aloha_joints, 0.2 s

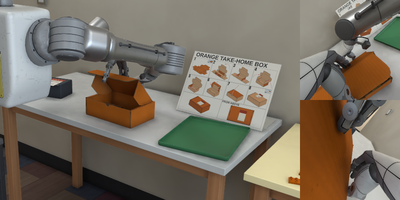R joints 69 35 -75 77 99 -42 -34, 717 -21 815, 4 6 -100, 19 98 7, 29, tips 15 28 135, 25 73 135, 6 73 135, -12 73 131. L joints 68 34 -67 121 48 -94 91, 571 -19 945, -14 -6 -99, -99 8 14, 104, tips 9 11 133, 25 -110 135, 6 -111 135, -11 -107 131. Torso joints 694. Base. Camera -714 -1077 1394, 78 54 -31, 57 -82 4
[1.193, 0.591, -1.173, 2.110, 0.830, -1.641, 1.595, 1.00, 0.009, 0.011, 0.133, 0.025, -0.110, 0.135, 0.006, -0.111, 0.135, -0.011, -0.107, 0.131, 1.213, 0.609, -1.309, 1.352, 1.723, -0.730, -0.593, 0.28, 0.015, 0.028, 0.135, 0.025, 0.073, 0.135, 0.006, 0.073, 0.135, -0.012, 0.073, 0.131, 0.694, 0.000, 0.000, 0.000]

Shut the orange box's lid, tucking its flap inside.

[1.198, 0.591, -1.156, 2.099, 0.884, -1.642, 1.577, 0.88, 0.009, 0.001, 0.135, 0.024, -0.106, 0.136, 0.007, -0.109, 0.136, -0.011, -0.108, 0.131, 1.213, 0.609, -1.310, 1.352, 1.721, -0.729, -0.590, 0.27, 0.015, 0.028, 0.135, 0.025, 0.073, 0.135, 0.006, 0.073, 0.135, -0.012, 0.073, 0.131, 0.694, 0.000, 0.000, 0.000]
